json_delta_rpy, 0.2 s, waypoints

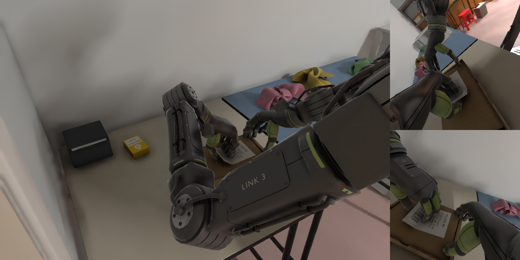R 427 60 79, 11 37 -92, 99 -13 7, 75, tips 15 2 124, 21 92 125, 5 92 125, -13 90 121, -27 93 108. L 442 166 75, 1 0 -100, 10 100 0, 19, tips 17 -34 122, 21 -66 124, 4 -70 124, -13 -67 122, -28 -69 109. Base. Camera -69 534 616, 71 -40 -59, -51 -86 -3

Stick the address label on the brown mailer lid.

{"right": {"position": {"x": -1.7, "y": -1.2, "z": -10.1}, "rotation": {"roll": -0.1, "pitch": 2.1, "yaw": -0.2}, "grip": 0.80, "thumb": {"thumb_x": 0.1, "thumb_y": 0.1, "thumb_z": 0.0}, "index": {"index_x": 0.0, "index_y": 0.2, "index_z": 0.0}, "middle": {"middle_x": -4.0, "middle_y": 2.9, "middle_z": 0.9}, "ring": {"ring_x": 0.1, "ring_y": -2.6, "ring_z": 0.1}, "little": {"little_x": -0.5, "little_y": 1.1, "little_z": -0.6}}, "left": {"position": {"x": -0.4, "y": 6.3, "z": -5.2}, "rotation": {"roll": 0.5, "pitch": 0.4, "yaw": 0.1}, "grip": 0.18, "thumb": {"thumb_x": -1.0, "thumb_y": 3.9, "thumb_z": 1.2}, "index": {"index_x": 0.1, "index_y": 4.4, "index_z": 0.5}, "middle": {"middle_x": 0.0, "middle_y": 5.7, "middle_z": 0.6}, "ring": {"ring_x": 0.0, "ring_y": 5.9, "ring_z": 0.0}, "little": {"little_x": 0.0, "little_y": 5.7, "little_z": 0.0}}}
